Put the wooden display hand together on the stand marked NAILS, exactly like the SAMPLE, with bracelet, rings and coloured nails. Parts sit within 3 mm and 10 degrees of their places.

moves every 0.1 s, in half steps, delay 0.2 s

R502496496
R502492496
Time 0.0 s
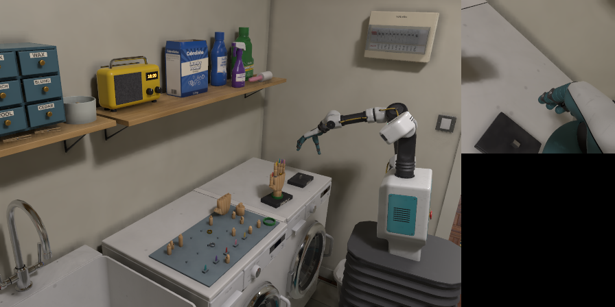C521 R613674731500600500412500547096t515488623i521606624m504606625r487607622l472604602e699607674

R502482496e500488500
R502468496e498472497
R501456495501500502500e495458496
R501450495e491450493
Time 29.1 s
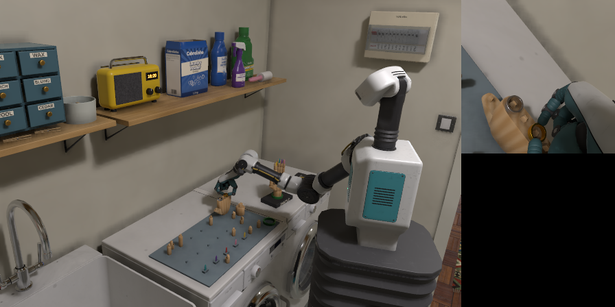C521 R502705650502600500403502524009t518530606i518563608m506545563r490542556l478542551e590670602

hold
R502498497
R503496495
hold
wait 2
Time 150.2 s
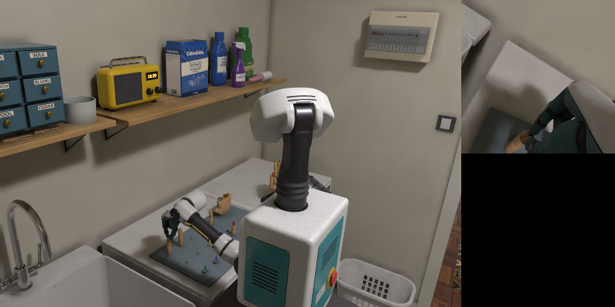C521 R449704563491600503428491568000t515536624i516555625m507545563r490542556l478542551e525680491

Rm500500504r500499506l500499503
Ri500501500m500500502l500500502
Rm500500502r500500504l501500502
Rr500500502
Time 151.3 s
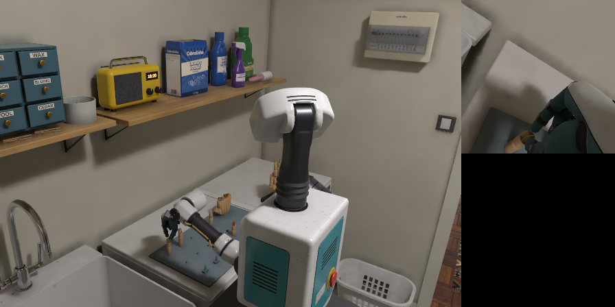C521 R449704563491600503428491568000t515535624i516559625m507543573r490540566l479539559e525680491

R550456465499498498500
R575470446498498493500
R585484439498498493500
R588500437498498493500
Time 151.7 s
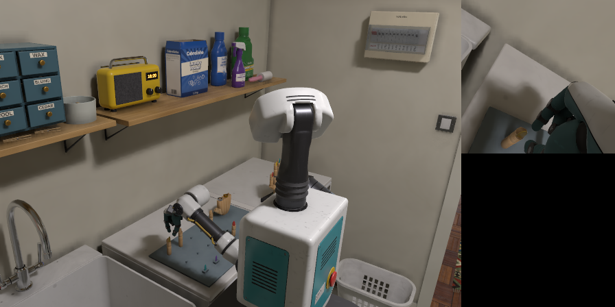C521 R453697560492600503427492568005t515533624i515561625m507543574r490540566l479539559e528681490

R588514437498496493500
R585528441496496493500
R578544443496498493500
R560550457498498493500
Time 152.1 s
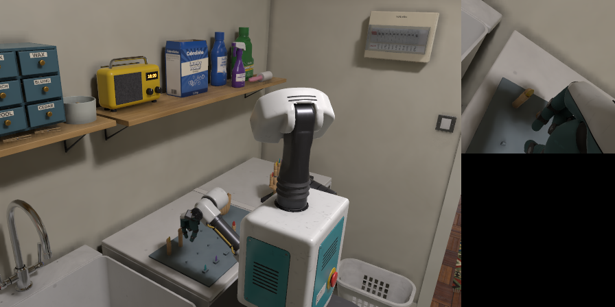C521 R472697547496600502426495567005t515533624i515561625m507543574r490540566l479539559e544688484

R535544474
R513532489
R501518496
R499508498
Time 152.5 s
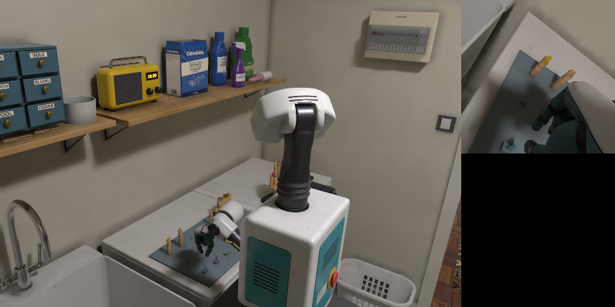C521 R485706538500600501425499566005t515533624i515561625m507543574r490540566l479539559e559691477

hold
hold
hold
R499506498
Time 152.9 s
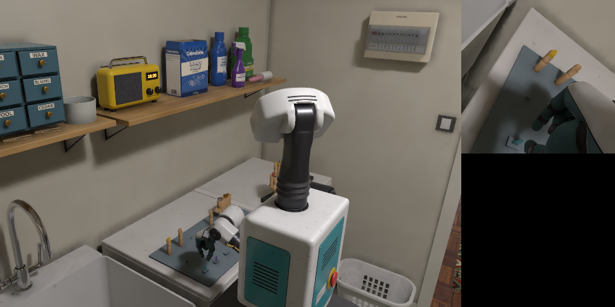C521 R485709538500600500425500566005t515533624i515561625m507543574r490540566l479539559e560691475

R499518498500498500500
R499528498
R500532498500498500500
R500528498
R499518498t500503500i500496500
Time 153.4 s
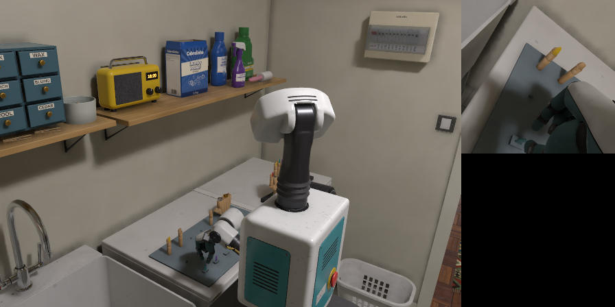C521 R485713538500600500424500565005t515533624i515561625m507543574r490540566l479539559e561691474

R499508498
R499502498t500503500i500496500
Rt500503500i500496500
Ri500496500
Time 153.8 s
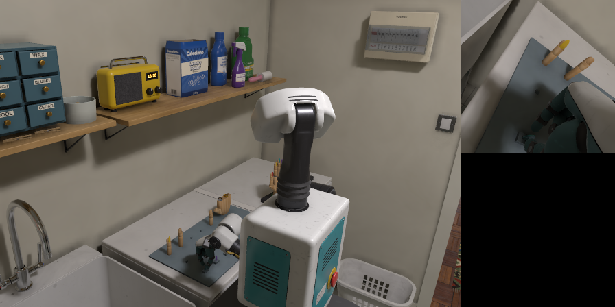C521 R485718538500600500424500565001t515535624i516559625m507543574r490540566l479539559e562692473

Rt500503500i501495500
Rt500503501i501495500
Rt500503501
Rt500500499i500498500
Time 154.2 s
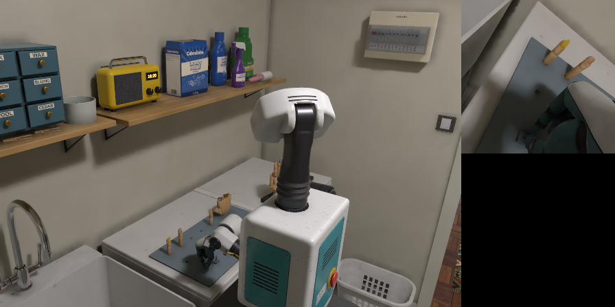C521 R485718538500600500424500565000t515538624i516554626m507543574r490540566l479539559e562692473

Rt501504498i501495498m500501499r500500499l500500499
R498492500t501508497i501491497m500500497r500500497l501500497
R498480500t501510497i501494498m500500497
R495456505t501513496i501493497m500500497r500500497l501501497
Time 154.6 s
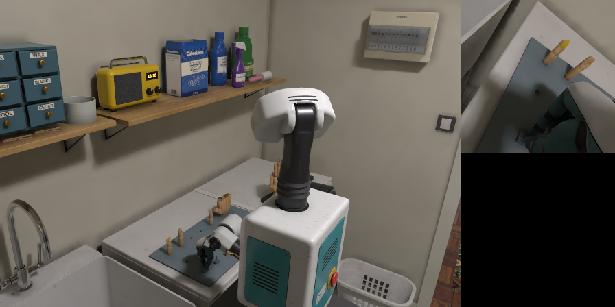C521 R485718538500600500424500565000t515538624i517551625m507543574r490540566l479539559e562692473

R488430516t501512497m500500497r500500497
R475418535500502500500m500500497r500500497l500500498
R460420554m500500497r500500497l500500498
R450432570500502500500
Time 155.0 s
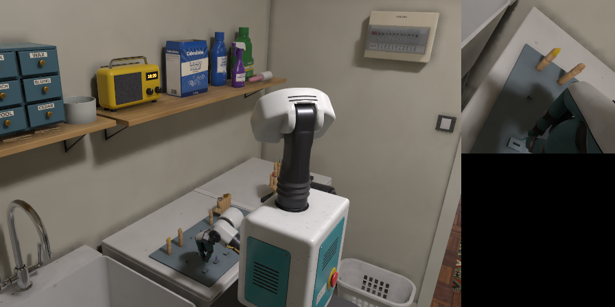C521 R483707540499600500424499565000t515538625i517549625m507543569r490540561l479540555e557690480

R444444577500504500500m500500497r500501497l500501498
R441456580
R440464584502504500500
R442478585t502512496i501494498m500501498r500501498l500501499
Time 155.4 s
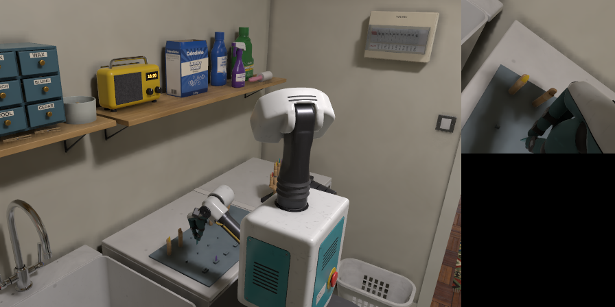C521 R475696553500600500425500566000t515538625i517549625m507544566r490540559l479540553e546685492

R445492579502504500500
R456508563
R472522536m500501499r499501499
R490524514
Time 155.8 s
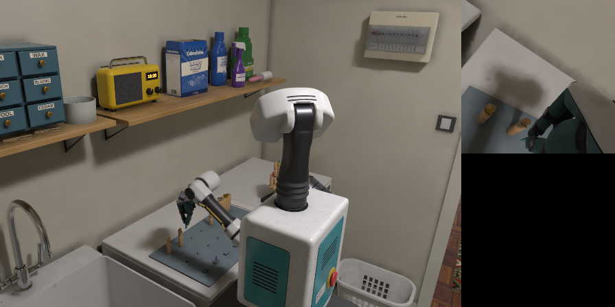C521 R462691571500600500427500568000t515539625i517550625m507544563r490542556l478541551e531676503

R500516500
R501504496
hold
hold
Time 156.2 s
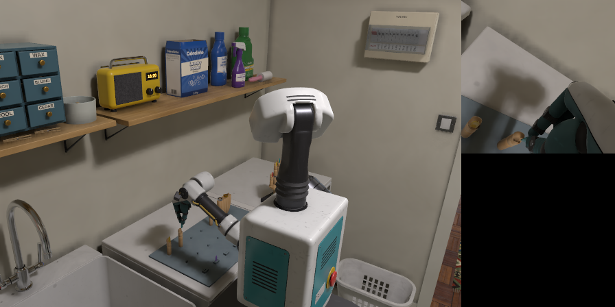C521 R459696577500600500427500569000t515539625i517550625m507545563r490542556l478541551e528673505

hold
R499504498501504502500
R497512497501508502500
R495514497
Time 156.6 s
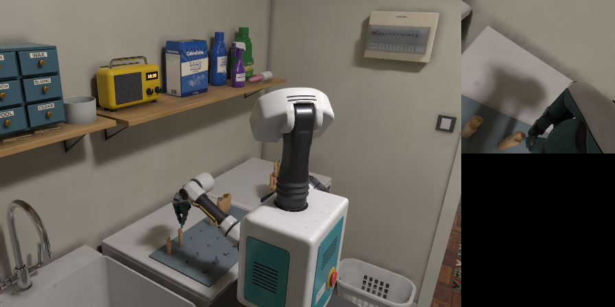C521 R459696577499600501427499569000t515539625i517550625m507545563r490542556l478541551e528673504

R494510501500502500500
R496510501
R499512498
R501510496
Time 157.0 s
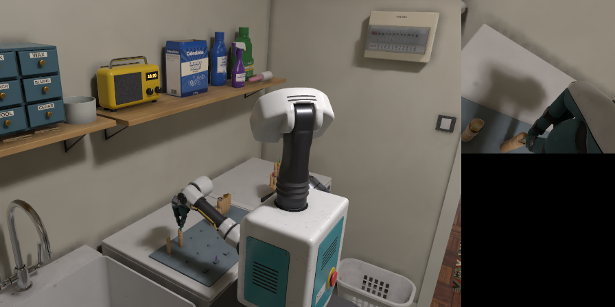C521 R457700577499600501430499571000t515539625i517550625m507545563r490542556l478541551e527674503

R503506497
R503502497
hold
hold
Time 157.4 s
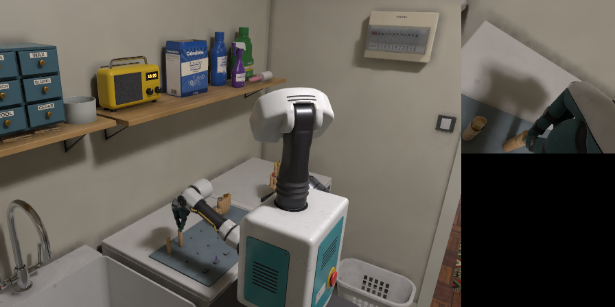C521 R457702577499600501430499571000t515539625i517550625m507545563r490542556l478541551e527674502

Rt503512496r500501500
Rt501506498i500497499
R500494498t499500500i500501500r500499500
Rt500498500i500502501r500499500
Rt500496500i499504501
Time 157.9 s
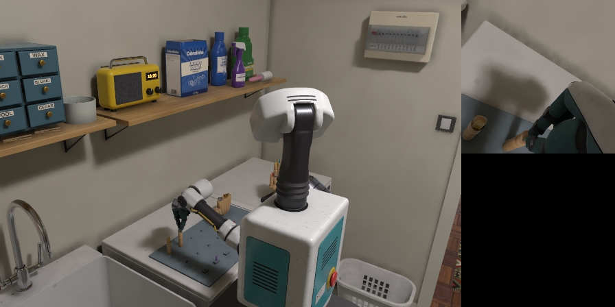C521 R458702577499600501430498571000t515539625i517550625m507545563r490543556l478541551e527675502

Rt501493500i498514502m500499503r500499502l500499501
Rt501494499i498516501m500499506r500497503l500499504
Rt500499500i498515500r500499506l500499503
Rt500503500i500505498m500500504r500500504l501499505
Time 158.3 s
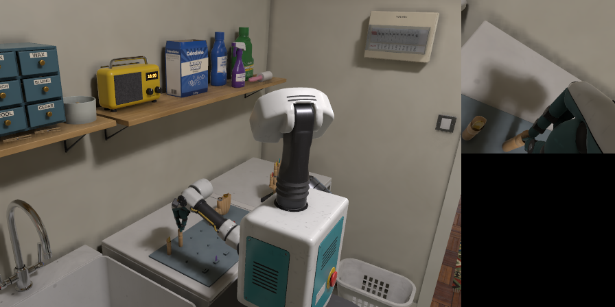C521 R458702577499600501430499571000t515534625i516553626m507545563r490542557l478541552e527674502

Ri501496499r500499503l501499504
Rm499500502r500500502l501499504
R501494496t500499500i500498500m499500502r500500502l500500502
R501480494t500498500m500500502r500500502
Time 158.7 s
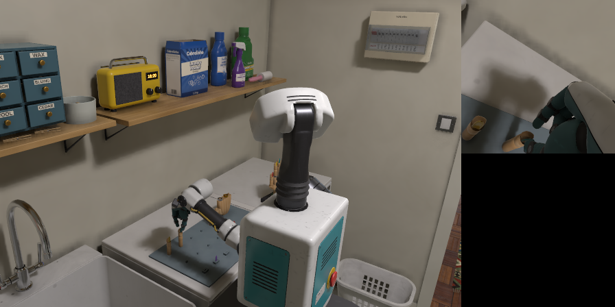C521 R458702577499600501430499571006t515533625i515564626m507544569r490540562l479539557e527674502

R506460493m500500502r500500502
R528452478m500500502
R557460461500498500500m500500502
R579478445498494500500i500499500
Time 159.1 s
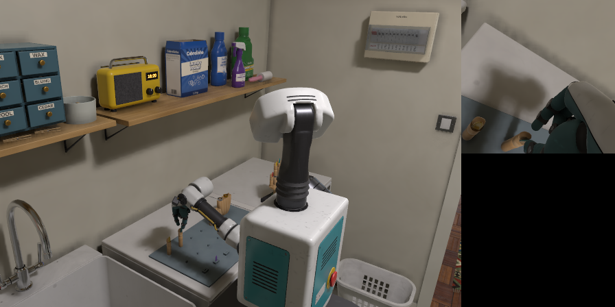C521 R458699577499600501430498571006t515532625i516562626m506544572r490540565l478539559e527674503

R591492438499494498500
R594510435499494498500
R592524434499494498500
R587540439498494500500m500499501
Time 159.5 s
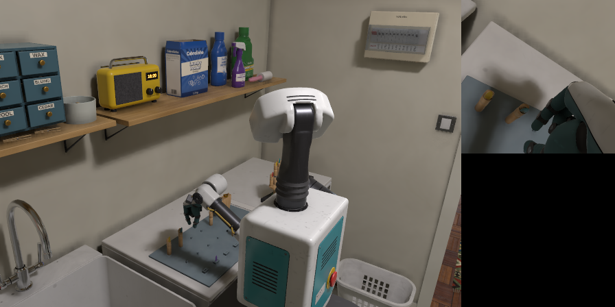C521 R473694567499600501428498569006t515532625i516562626m506544574r490540566l478539559e544680502

R577552445498494500500
R555554460
R528546478
R508532492
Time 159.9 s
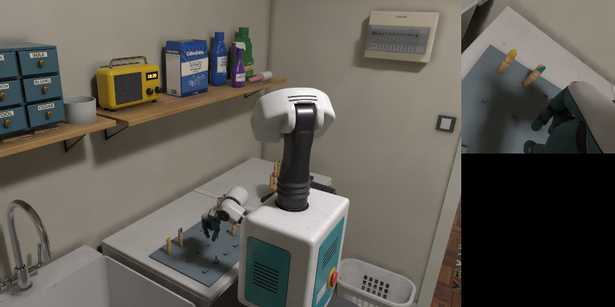C521 R491701555499600501425499566005t515532625i516561626m506543574r490540566l478539559e572682498

R499516498
R496504499
hold
hold
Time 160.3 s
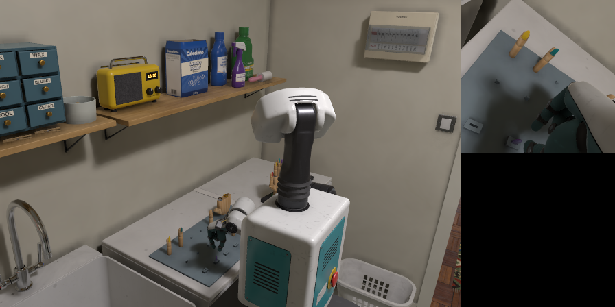C521 R495709552500600500425500566005t515532625i516561626m506543575r490540566l478539559e578682494

R500506498500498498500
R499518498500496498500
R499528498500496500500
R499532498
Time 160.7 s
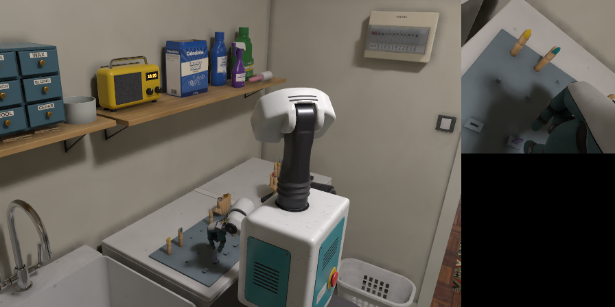C521 R495710552500600500424500565005t515532625i516561626m506543575r490540566l478539559e578682494

R499528498
R499520498t500506500i500494500
R499510498
Rt500506500i501493500
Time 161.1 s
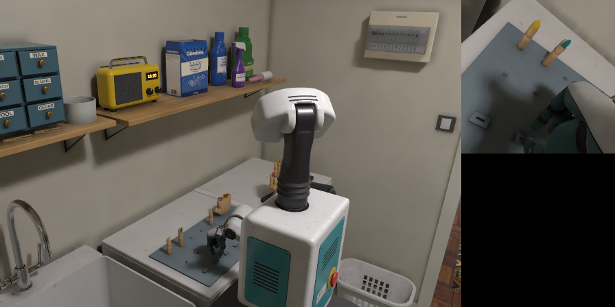C521 R495717552500600500423500564005t515532625i516561626m506543575r490540566l478539559e577684491

Rt500506499i501493499
Rt500505500i501495499
Rt500503499i501495499m500500499
Rt501507497i502491497m500500497r500501498l501500498
